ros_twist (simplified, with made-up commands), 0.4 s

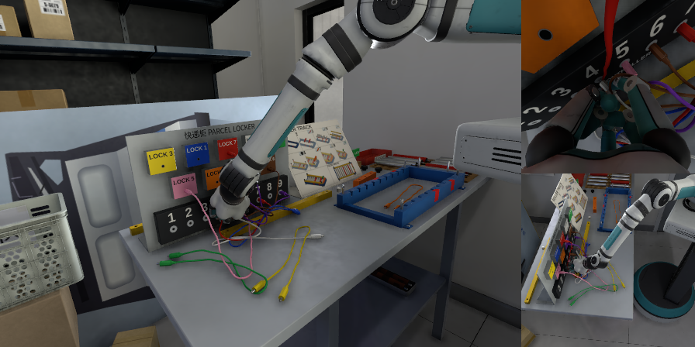R 566 573 60, 76 8 -64, -58 -35 -73, 24, tips 0 16 122, 12 -3 146, -15 -20 76, 12 -15 98, -10 5 144. Base. Camera -194 640 386, 94 -23 -27, -25 -97 -7

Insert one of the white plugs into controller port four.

twist: {linear: {x: 0.005, y: 0.005, z: 0.004}, angular: {x: 0.00, y: 0.00, z: 0.00}}
gripper: {position: 0.031}
thumb: {thumb_x: 0.000, thumb_y: 0.000, thumb_z: 0.000}
index: {index_x: 0.000, index_y: 0.000, index_z: 0.000}
middle: {middle_x: 0.000, middle_y: 0.000, middle_z: 0.000}
ring: {ring_x: 0.000, ring_y: 0.000, ring_z: 0.000}
little: {little_x: 0.000, little_y: 0.000, little_z: 0.000}
cmd_vel: {linear: {x: 0.000, y: 0.000}, angular: {z: 0.000}}
